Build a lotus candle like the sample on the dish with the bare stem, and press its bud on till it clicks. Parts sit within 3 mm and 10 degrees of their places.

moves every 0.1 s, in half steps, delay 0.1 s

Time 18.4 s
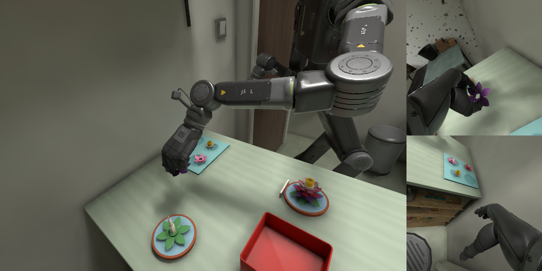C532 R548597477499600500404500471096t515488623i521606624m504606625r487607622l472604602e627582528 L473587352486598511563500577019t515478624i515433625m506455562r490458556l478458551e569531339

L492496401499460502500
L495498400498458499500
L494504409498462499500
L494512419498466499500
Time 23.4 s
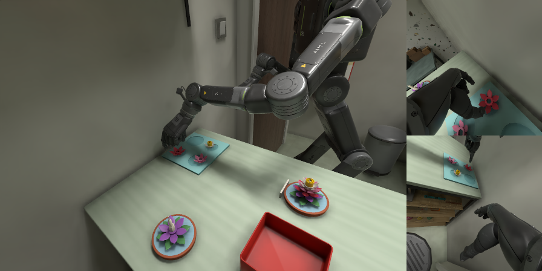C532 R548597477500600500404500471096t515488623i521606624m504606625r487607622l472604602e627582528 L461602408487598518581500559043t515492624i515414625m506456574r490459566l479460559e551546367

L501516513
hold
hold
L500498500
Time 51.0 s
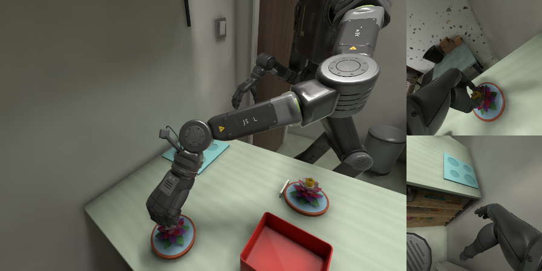C532 R548597477500600500404500471096t515488623i521606624m504606625r487607622l472604602e627582528 L469598320493600503567502574007t515469624i516440626m507455563r490457555l478458550e566532341

hold
L502496501
L502500501
L503504502t501486496i502513496
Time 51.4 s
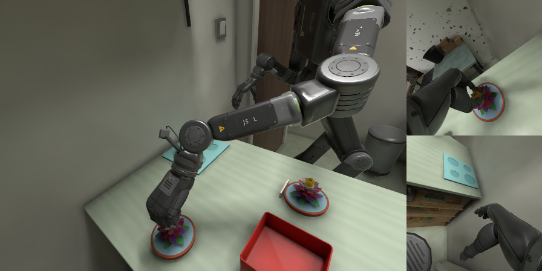C532 R548597477500600500404500471096t515488623i521606624m504606625r487607622l472604602e627582528 L469598320493600503567502574007t515469624i516440626m507455563r490457555l478458550e566532341

L502504504
L503504502
hold
hold
Lt500494499i501508498
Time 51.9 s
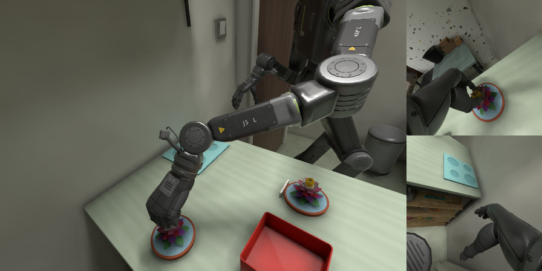C532 R548597477500600500404500471096t515488623i521606624m504606625r487607622l472604602e627582528 L469599320493600503567503574006t516468624i515439626m507455563r490457555l478458550e566532342

L503498502t500501500i500501500
L503494502500500500500i500499500
L503486502t500502500i500499500
L502468501t500502500i500498499
L503448502t500503500i500498499
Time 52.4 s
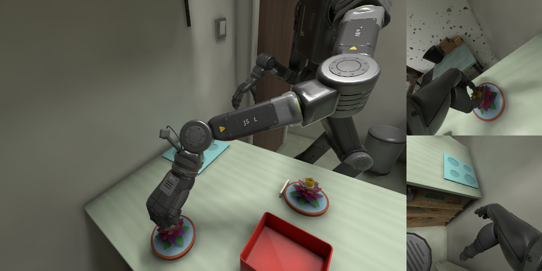C532 R548597477500600500404500471096t515488623i521606624m504606625r487607622l472604602e627582528 L469598320493600503567503574009t515470624i515436626m507455563r490457555l478458550e567532341

L505424506t500508500i500491499m500502503r500502504l500501503e512464477
L513408509t500513500i500487500m500502505e519452470
L530404519t500517500i500484500m500501508r500502507l501502506e537450462
L551412532t500518500i500484500r500500504l500501503
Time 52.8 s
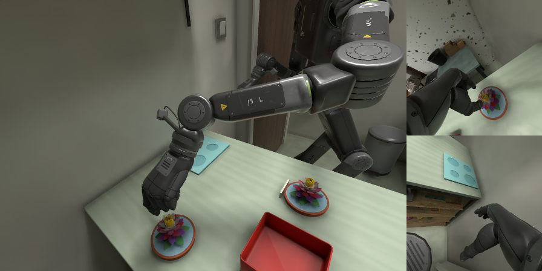C532 R548597477500600500404500471096t515488623i521606624m504606625r487607622l472604602e627582528 L471583321493600503567503574023t515480624i515426626m507457567r490459559l478459553e569525337

L568428542t500514500i500487500m500499506r500500504
L575440546t500508500r500500502l500500502
L566454542r500500502
L552464535r500500502
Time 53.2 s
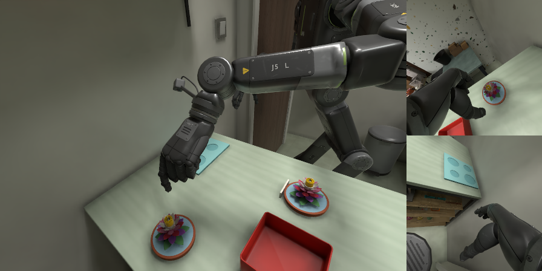C532 R548597477500600500404500471096t515488623i521606624m504606625r487607622l472604602e627582528 L484570328492600502567504574047t515496625i515411626m507456574r490459564l478460557e580516329

L529482521l501500502
Lr500501501
Lr500501501
Ll500501501
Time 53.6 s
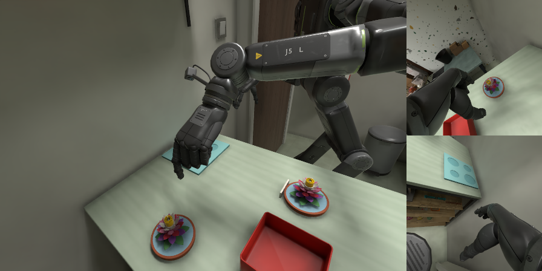C532 R548597477499600500404500471096t515488623i521606624m504606625r487607622l472604602e627582528 L489567331493600503567503574048t515496625i515411626m507456574r490459566l479460559e585510326

hold
hold
hold
hold
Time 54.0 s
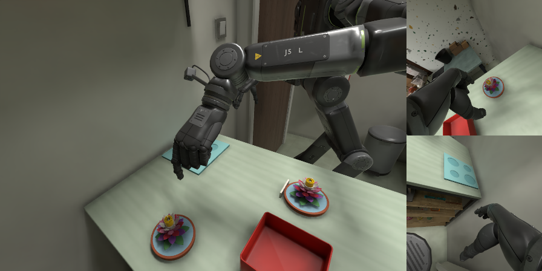C532 R548597477499600500404500471096t515488623i521606624m504606625r487607622l472604602e627582528 L489567331493600503567503574048t515496625i515411626m507456574r490460566l478461560e585510326

hold
hold
hold
hold
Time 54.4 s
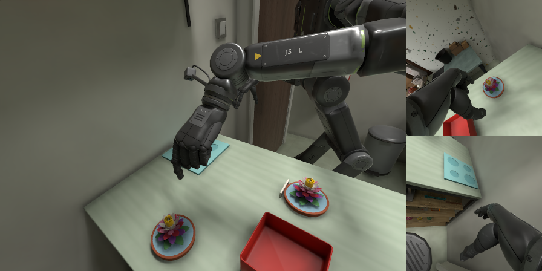C532 R548597477499600500404500471096t515488623i521606624m504606625r487607622l472604602e627582528 L489567331493600503567503574048t515496625i515411626m507456574r490460566l478461560e585510327

done
